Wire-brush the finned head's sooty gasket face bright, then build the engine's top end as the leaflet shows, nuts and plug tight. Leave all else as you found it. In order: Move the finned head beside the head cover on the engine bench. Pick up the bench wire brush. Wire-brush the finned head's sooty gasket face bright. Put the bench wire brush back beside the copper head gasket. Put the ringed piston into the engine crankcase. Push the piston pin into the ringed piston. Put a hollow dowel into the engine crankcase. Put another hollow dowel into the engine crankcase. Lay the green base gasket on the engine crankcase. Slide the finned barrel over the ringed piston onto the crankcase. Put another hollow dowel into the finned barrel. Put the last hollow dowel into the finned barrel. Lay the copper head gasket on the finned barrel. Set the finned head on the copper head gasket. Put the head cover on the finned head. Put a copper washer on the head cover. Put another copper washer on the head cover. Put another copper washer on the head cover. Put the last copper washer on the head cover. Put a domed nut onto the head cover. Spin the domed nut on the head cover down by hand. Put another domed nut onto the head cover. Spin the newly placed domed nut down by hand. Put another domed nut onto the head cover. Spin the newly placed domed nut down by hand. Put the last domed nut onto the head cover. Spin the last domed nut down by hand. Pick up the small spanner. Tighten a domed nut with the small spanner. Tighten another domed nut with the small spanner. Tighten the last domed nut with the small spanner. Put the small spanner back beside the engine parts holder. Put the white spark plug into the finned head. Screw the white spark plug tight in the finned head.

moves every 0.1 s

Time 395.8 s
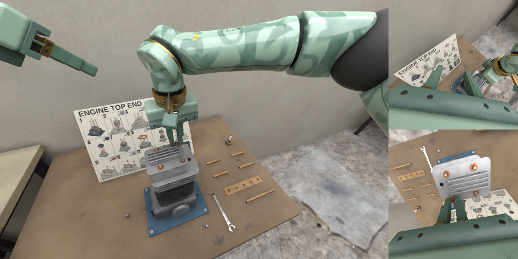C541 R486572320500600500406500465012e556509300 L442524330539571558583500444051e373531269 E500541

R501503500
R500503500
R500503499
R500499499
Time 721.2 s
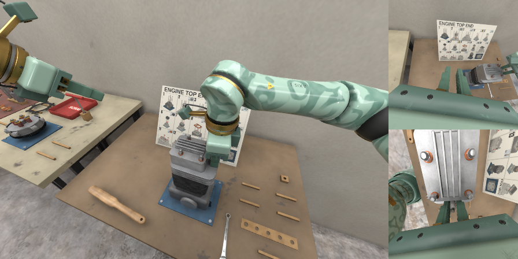C541 R513582311500600500520500598015e584535302 L442540330540570558582500443016e368534259 E500541

R500500497500517500500
R500500497500517500500
R500500497500517501500
R500500497500517501500
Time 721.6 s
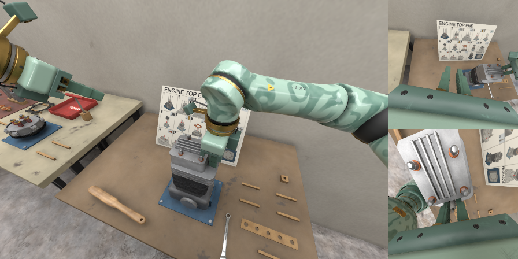C541 R513582311500600500540500591015e584537302 L442540330540570558582500443016e368534259 E500541

R500499497499517501500
R500499497499516500500
R500499497500510500500
hold
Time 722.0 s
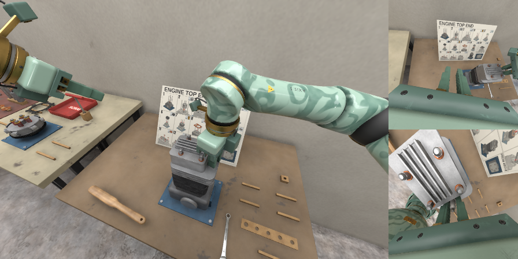C541 R513582310500600500561500579015e584538302 L442540330540570558582500443016e368534259 E500541

hold
R500499499
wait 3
R500499498500499500510
R500499498500498500508
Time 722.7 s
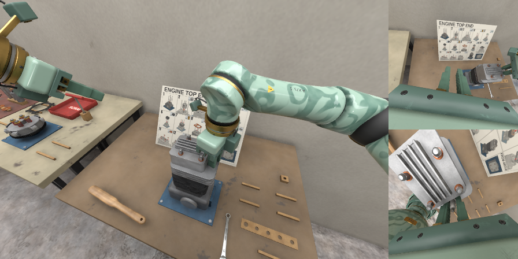C541 R513582310500600500561500579023e584538302 L442540330540570558582500443016e368534259 E500541

R500499498500498500500
R500500499500496500500
R501500500500487500500
R501500501500479499500
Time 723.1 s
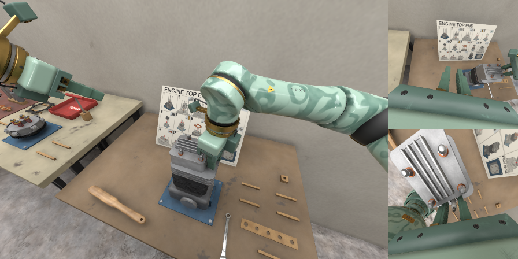C541 R513582310500600500553500585023e584537302 L442540330540570558582500443016e368534259 E500541

R501499501500480499500
R501499500500486500500
R508500497
R515499495500498500503
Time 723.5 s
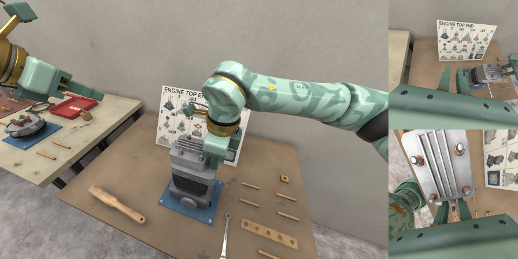C541 R514582310500600500534500594023e586535302 L442540330540570558582500443016e368534259 E500541

R513497498
R506494503
hold
R499498502
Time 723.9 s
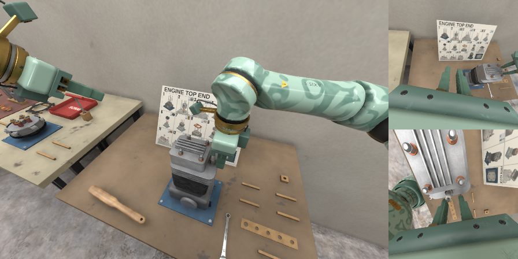C541 R518580310500600500533500594026e589534301 L442540330540570558582500443016e368534259 E500541

hold
R498500500
R490500503
R483500505
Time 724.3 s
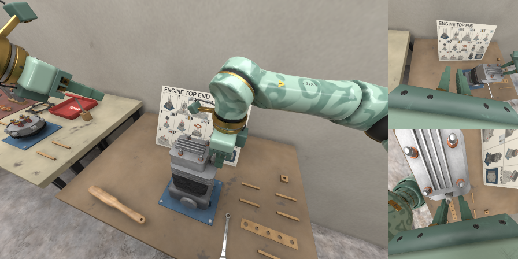C541 R516580311500600500534500594026e587534301 L442540330540570558582500443016e368534259 E500541

R489499499
R501499493
R511499494
R512500500
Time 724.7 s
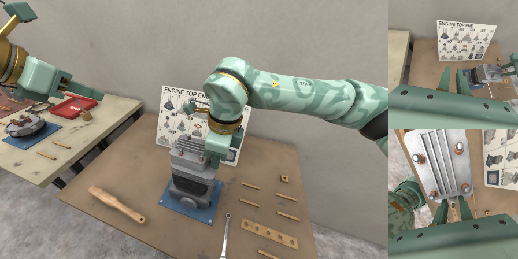C541 R514580310500600500533500594026e586534301 L442540330540570558582500443016e368534259 E500541

R500500505
R487500506
R490499499
R501499493
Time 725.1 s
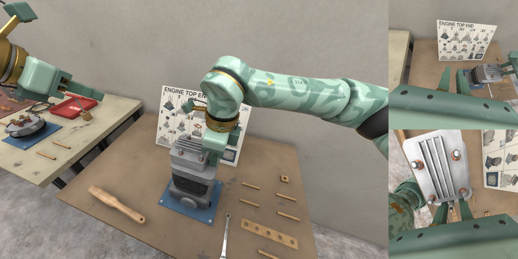C541 R513580312500600500534500594026e584534302 L442540330540570558582500443016e368534259 E500541

R511499494
R512500500
R500500506
R488500508e487503505
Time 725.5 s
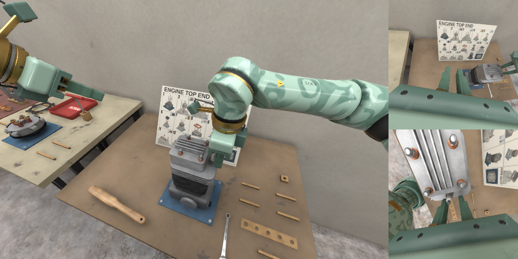C541 R516580311500600500534500594026e587534301 L442540330540570558582500443016e367534259 E500541

R490499501
R500499495
R511500495
R512500500
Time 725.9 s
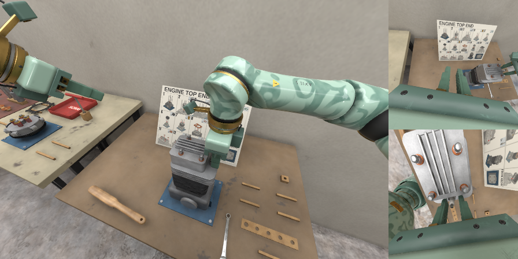C541 R515580310500600500534500594026e586535301 L442540330540570558582500443016e368534259 E500541

R499500505
R487499506
R490499500
R500499495
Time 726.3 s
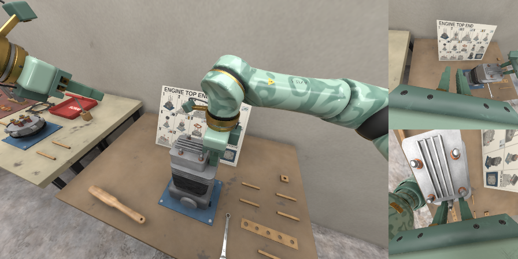C541 R513580312500600500533500594026e584534302 L442540330540570559582500443016e368534259 E500541

R510500495
R512500500
R499500504
R486499504
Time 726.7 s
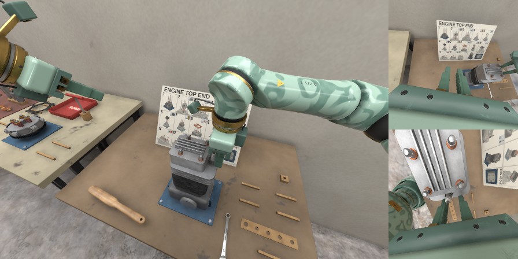C541 R516580311500600500534500594026e586534301 L442540330540570558582500443016e367534259 E500541

R489499498
R500499493
R511500494
R512500500
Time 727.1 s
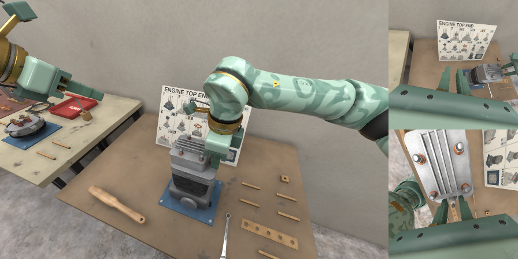C541 R515580310500600500534500594026e586534302 L442540330540570558582500443016e368534259 E500541

R499500505
R487499506
R490499500
R501499493
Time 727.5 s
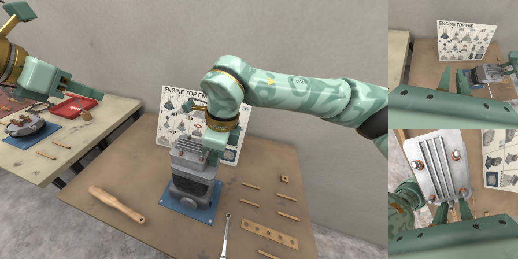C541 R513580311500600500534500594026e584534302 L442540330540570558582500443016e368534259 E500541

R511500494
R512500500
R500500506
R488499507
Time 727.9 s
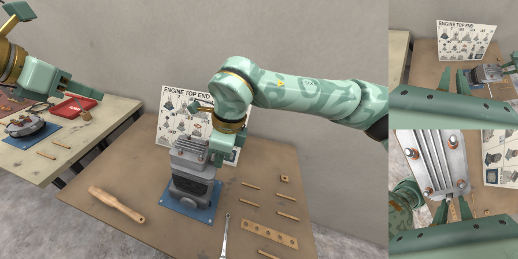C541 R516580311500600500534500594026e586534301 L442540330540570558582500443016e368534259 E500541

R490499501
R500499495
R511500495
R513500500
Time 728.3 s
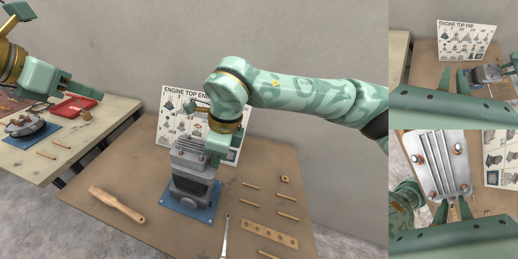C541 R515580310500600500534500594026e586534301 L442540330540570558582500443016e368534259 E500541

R499499505
R486499506e486503505
R489500500
R501500494
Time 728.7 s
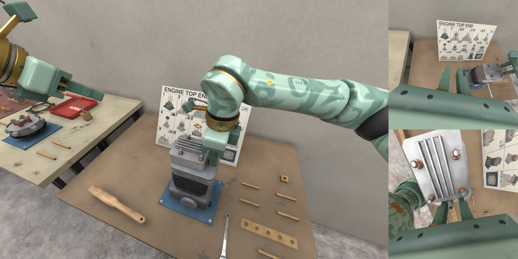C541 R513580312500600500533500594026e584535302 L442540330540570559582500443016e368534259 E500541

R511500495
R512499500
R499499504
R486500504
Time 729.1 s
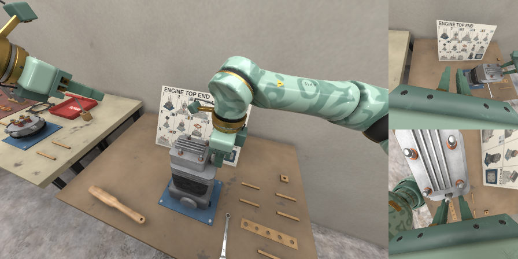C541 R516580312500600500534500594026e586535301 L442540330540570558582500443016e367534259 E500541

R489500498
R500500493
R511499494
R514499499
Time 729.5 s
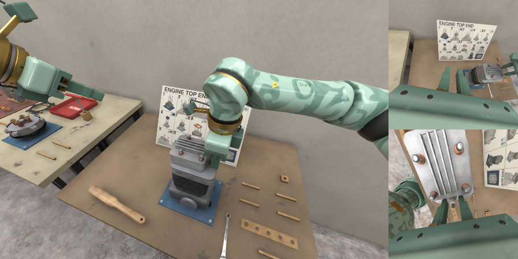C541 R515580310500600500534500594026e586535302 L442540330540570558582500443016e368534259 E500541

R509499502
R503500501
hold
hold
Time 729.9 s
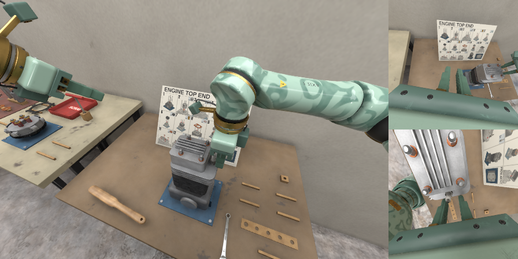C541 R517580311500600500534500594026e588535301 L442540330540570558582500443016e368534259 E500541

R491499503
R483499505
R489500499
R501500492
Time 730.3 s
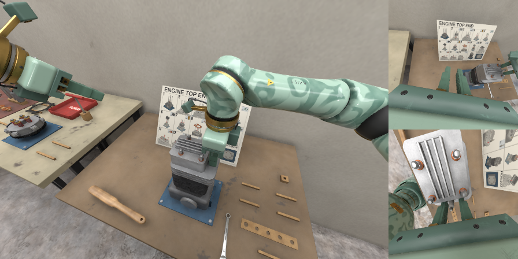C541 R513580312500600500534500594026e584534302 L442540330540570558582500443016e368534259 E500541

R511499494
R514499500
R509500502
hold
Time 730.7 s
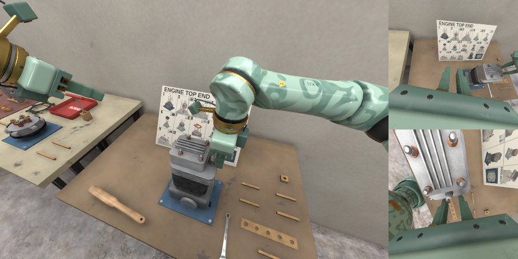C541 R517580311500600500534500594026e588534301 L442540330540570558582500443016e368534259 E500541

hold
hold
R500501498500493500500
R499502496500486500497
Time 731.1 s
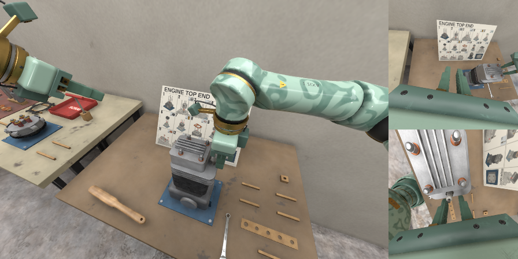C541 R517581310500600500530500595026e588534301 L442540330540570558582500443016e368534259 E500541

R495502498500483500500
R491502500500484500500
R491501502500488499500
R493500502500493500500
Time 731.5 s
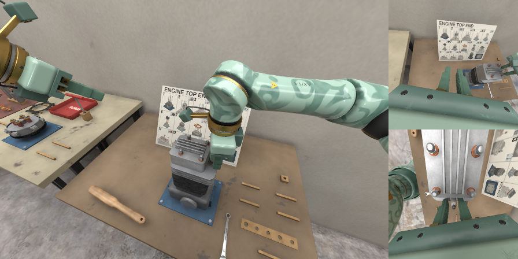C541 R514582310500600500509500600023e586533302 L442540330540570558582500443016e368534259 E500541

R496500501500496500500
hold
R500499500
R500499500
R500499500500500500477
hold
R500500499
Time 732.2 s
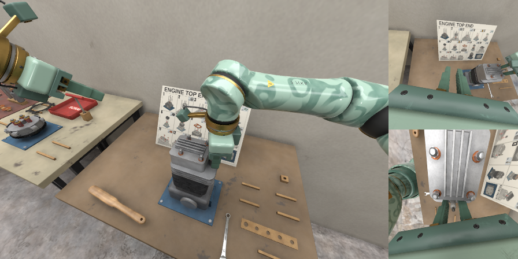C541 R513582311500600500505500600023e585533302 L442540330540570558582500443016e368534259 E500541

hold
hold
hold
hold
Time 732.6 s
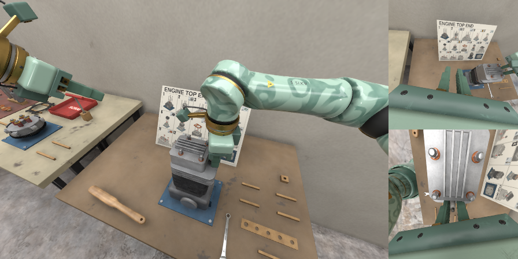C541 R513582311500600500505500600016e585533302 L442540330540570558582500443016e368534259 E500541

hold
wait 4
R500499498500506500500
R500499498500513501500
R500500497500517501500
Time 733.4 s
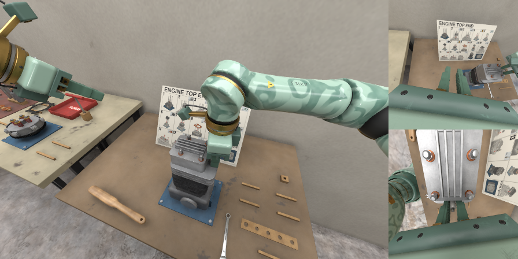C541 R513582311500600500514500599015e585533302 L442540330540570558582500443016e368534259 E500541

R500499497500517500500e499508501
R500499497500517500500
R500499497500517500500
R500499497500517501500
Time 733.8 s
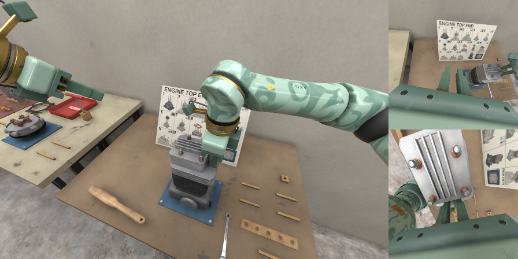C541 R513582310500600500540500592015e584536302 L442540330540570558582500443016e368534259 E500541

R500499497500517501500
R500499497499517501500
R500499497499516500500
R500499497500510500500
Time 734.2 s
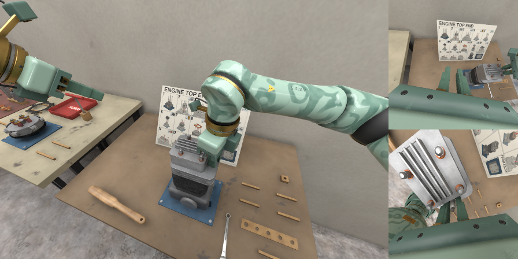C541 R513582310500600500560500580015e584538302 L442540330540570558582500443016e368534259 E500541

R500499497500504500500
hold
hold
R500499499500500500500
hold
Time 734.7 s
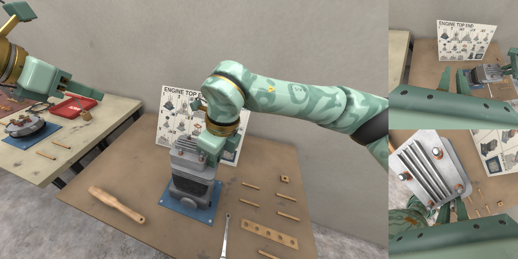C541 R513582310500600500561500579015e584538302 L442540330540570558582500443016e368534259 E500541

hold
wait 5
R500499499500499500510
R500499498500498500508
R500499498500498500500
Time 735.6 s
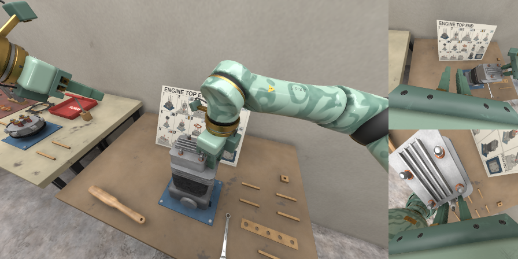C541 R513582310500600500560500580023e584538302 L442540330540570558582500443016e368534259 E500541

R500500499500496500500
R501500500500487500500
R501500501500479499500
R501499500500481499500
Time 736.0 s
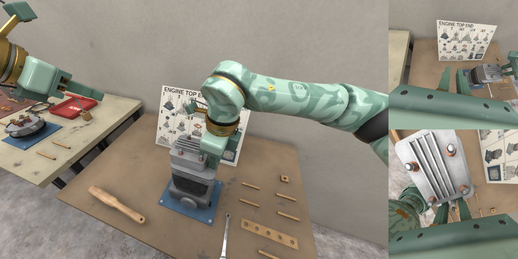C541 R513582310500600500542500591023e584536302 L442540330540570558582500443016e368534259 E500541

R501499499500487500500
R508499497500493500500
R515499495500497500503
R513497498
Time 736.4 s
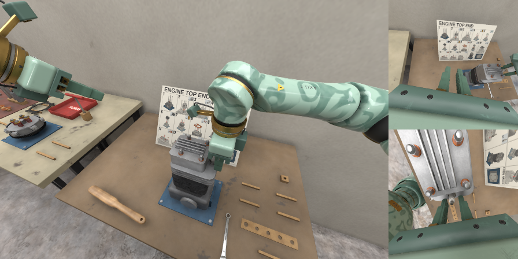C541 R517581309500600500533500594026e587535301 L442540330540570558582500443016e368534259 E500541

R506495503
R500496504
R499498502
R499499500
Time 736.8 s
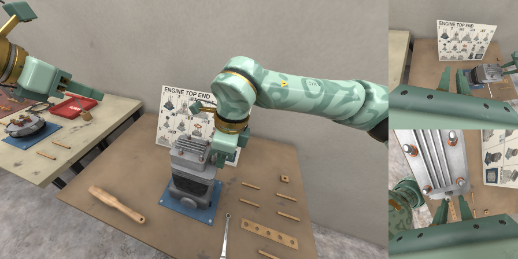C541 R518580311500600500533500594026e589534301 L442540330540570558582500443016e368534259 E500541

R498500500
R490500503
R484500505
R490499499
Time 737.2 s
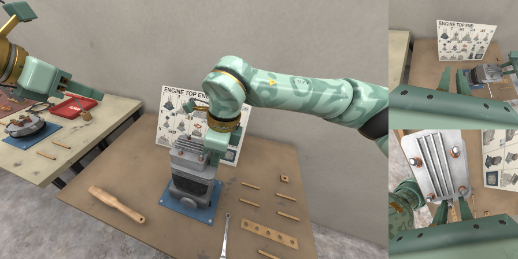C541 R513580312500600500533500594026e585534302 L442540330540570558582500443016e368534259 E500541

R501499493
R511499494
R512500500
R499500505
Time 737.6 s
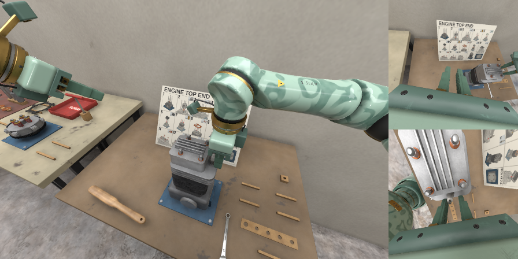C541 R516580310500600500533500594026e587534301 L442540330540570558582500443016e368534259 E500541

R487500506
R490499499
R501499493
R511499494
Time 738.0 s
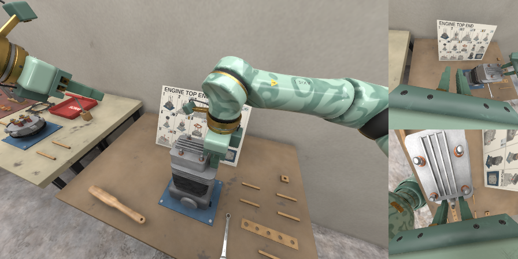C541 R514580310500600500533500594026e585534302 L442540330540570558582500443016e368534259 E500541

R512500500
R500500506
R488500507
R490499501e490503504
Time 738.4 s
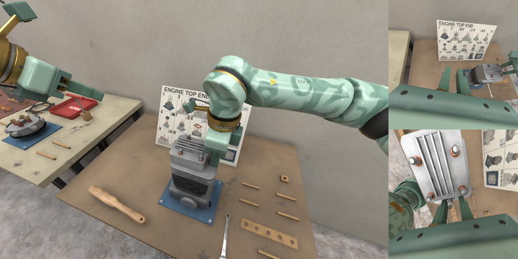C541 R513580312500600500533500594026e585533302 L442540330540570559582500443016e368534259 E500541

R501499495
R510500495
R512500500
R500500505
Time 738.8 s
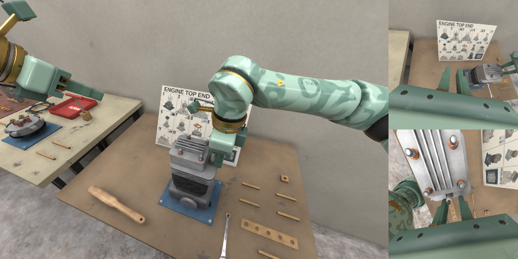C541 R516580311500600500533500594026e587534301 L442540330540570558582500443016e368534259 E500541

R487499506
R489499500
R500500494
R511500495
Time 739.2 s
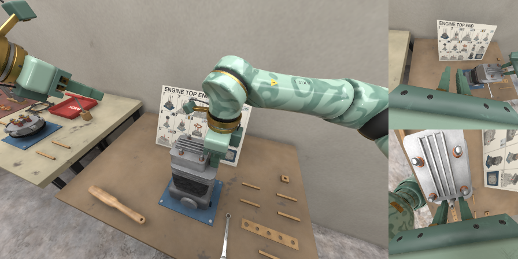C541 R514580310500600500533500594026e585534302 L442540330540570558582500443016e368534259 E500541

R513499500
R499499504
R486500504
R489500498
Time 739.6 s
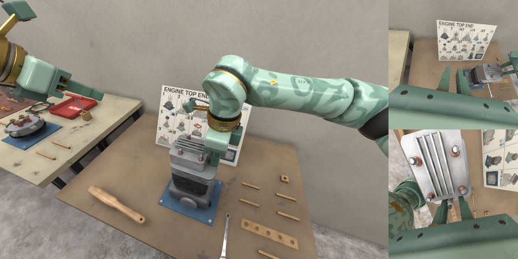C541 R513580312500600500533500594026e585534302 L442540330540570558582500443016e368534259 E500541

R500499493
R511499494
R512499500
R499500505
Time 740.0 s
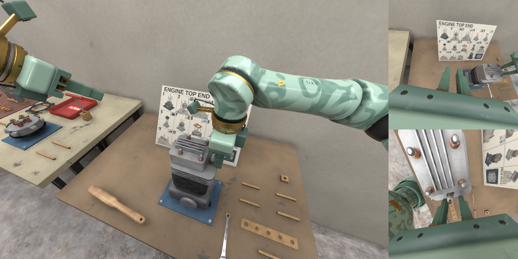C541 R516580311500600500533500594026e587534301 L442540330540570558582500443016e368534259 E500541

R487500506
R490500499
R501499493
R511499494
